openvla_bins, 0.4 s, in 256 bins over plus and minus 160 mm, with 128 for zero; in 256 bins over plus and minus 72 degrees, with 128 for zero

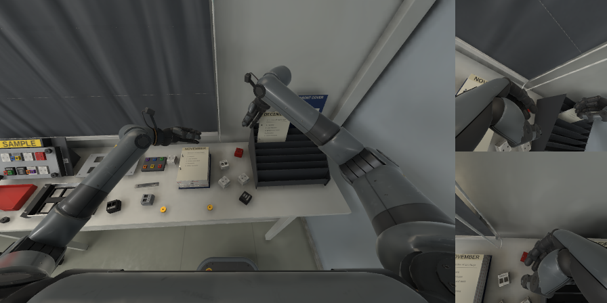R 78 -127 667, -50 76 41, 27 -31 91, 15, tips 17 31 123, 25 63 124, 6 63 125, -14 63 121. L -125 -64 618, 97 16 17, 12 28 -95, 19, tips 17 -29 124, 25 -65 125, 6 -64 125, -14 -64 121. Base. Head 0 50. Camera 722, 0 -64 -77

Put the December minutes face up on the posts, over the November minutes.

167 97 113 150 126 110 41 128 128 128 128 128 128 128 128 128 128 128 128 144 123 118 140 128 131 51 128 128 128 128 128 128 128 128 128 128 128 128 128 128 128 128 128
